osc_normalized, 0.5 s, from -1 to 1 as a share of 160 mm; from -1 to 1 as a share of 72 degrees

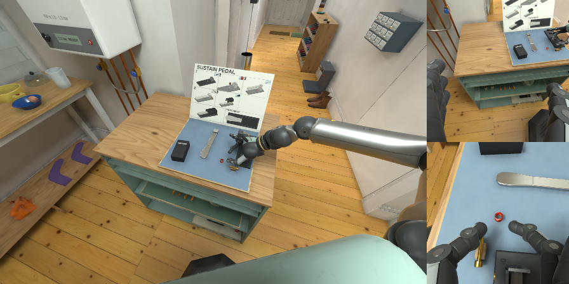R 524 -171 72, 30 65 -70, 93 -37 6, 27, tips 0 -23 145, 23 101 131, 0 22 146, -23 101 131. L 356 428 397, 70 -51 -50, -62 -78 -9, 126, tips 0 76 145, 23 -74 147, 0 -74 147, -23 -74 147. Head -11 48. Camera 129 -15 629, 65 -13 -75, -20 -98 0

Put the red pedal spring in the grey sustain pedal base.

[-0.004, 0.045, -0.064, -0.001, 0.003, -0.086, 0.56, 0.000, 0.000, 0.000, 0.000, 0.000, 0.000, 0.000, 0.000, 0.000, 0.000, 0.000, 0.000, 0.006, 0.001, -0.001, 0.000, 0.000, 0.000, -1.00, 0.000, 0.000, 0.000, 0.000, 0.000, 0.000, 0.000, 0.000, 0.000, 0.000, 0.000, 0.000, 0.000, 0.000]
